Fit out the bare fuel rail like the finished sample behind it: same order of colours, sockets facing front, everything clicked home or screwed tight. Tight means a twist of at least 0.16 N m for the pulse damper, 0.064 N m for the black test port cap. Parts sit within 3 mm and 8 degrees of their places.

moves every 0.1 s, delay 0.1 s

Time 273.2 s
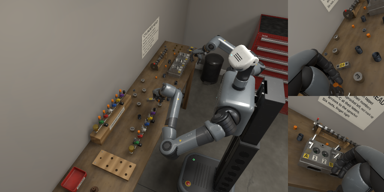C545 R603760609500600500429500571036t517521623i526573625m506573624r487540566e696736553 L522767505500600501548500412005t516465623i524444625m506442624r487458557e531744395

L474492452500491500500
L474496451499491500500
L474499451499491500500
L474500452499490500500
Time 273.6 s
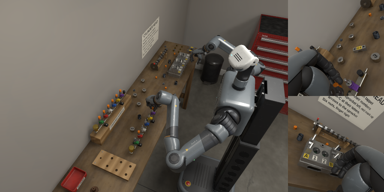C545 R603760609500600500429500571036t517521623i526573625m506573624r487540566e696736553 L511764485500600501560501420005t516465623i524444625m506442624r487458557e536740377

L474500452499491500500
L474500452499491500500
L474500452500491500500e523476471
L473501451500491500500
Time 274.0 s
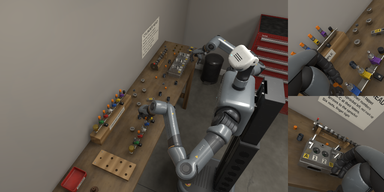C545 R603760609500600500429500571036t517521623i526573625m506573624r487540566e696736553 L498763461500600501571500430005t516465623i524444625m506442624r487458557e548730358

L473502451499491500500
L475503453499491500500
L479507462499493500500
L485511472500495500500
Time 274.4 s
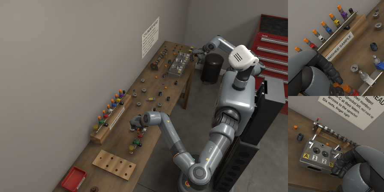C545 R603760609500600500429500571036t517521623i526573625m506573624r487540566e696736553 L487764443500600501579500439005t516465623i524444625m506442624r487458557e555722351

L491508485500497500500
L497503495
hold
hold
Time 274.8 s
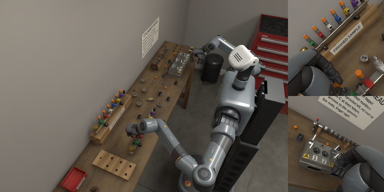C545 R603760609500600500429500571036t517521623i526573625m506573624r487540566e696736553 L483767435500600501582500443005t516465623i524444625m506442624r487458557e558721349

hold
hold
L501503500
L503505501
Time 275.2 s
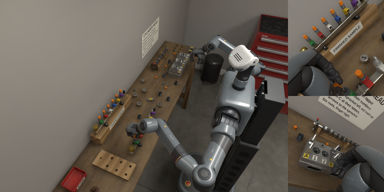C545 R603760609500600500429500571036t517521623i526573625m506573624r487540566e696736553 L483767435500600501582500443005t516465623i524444625m506442624r487458557e558721349

L502505501
L501504500
L500506500
L500508500
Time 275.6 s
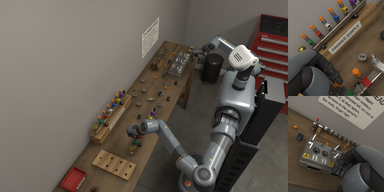C545 R603760609500600500429500571036t517521623i526573625m506573624r487540566e696736553 L484769435500600501582500443005t516465623i524444625m506442624r487458557e559722349

L500508500
L500507500
L500504500
hold
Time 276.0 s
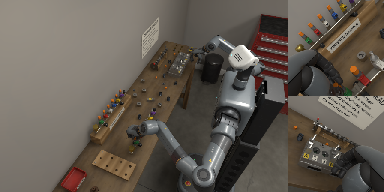C545 R603760609500600500429500571036t517521623i526573625m506573624r487540566e696736553 L483772435500600501582500443005t516465623i524445624m506442624r487458557e559723349

hold
Lt502490497i500504498m500505498r500499500
L500501500t501497499i500501499m500502499r500499500
Lt500501500i500499500m500499500r500501500
